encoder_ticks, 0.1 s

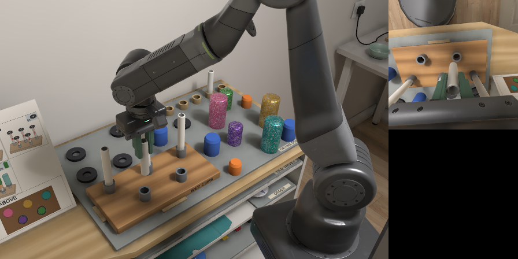R joints -60 32 94 0 54 40, 339 355 186, 0 -1 -100, -35 94 -1, 20. Torso joints 532. Base. Camera -401 497 839, 74 -27 -62, -32 -95 3
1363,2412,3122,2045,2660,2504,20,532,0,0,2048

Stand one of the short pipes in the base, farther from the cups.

1343,2436,3141,2047,2615,2522,1,532,0,0,2048
